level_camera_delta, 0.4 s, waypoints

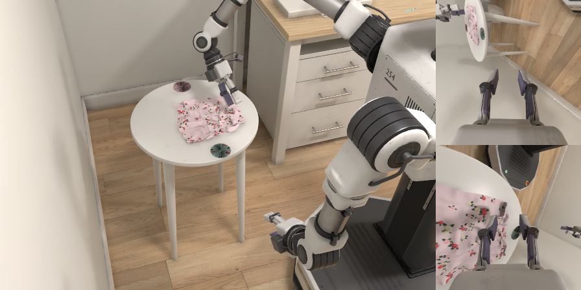R 53 965 1217, 43 75 -50, 46 -66 -60, 44. L 138 925 668, -30 62 72, 32 78 -54, 40. Camera 1662, 0 70 72, 100 0 0

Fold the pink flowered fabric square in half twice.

R501496493529503521512 L500500500
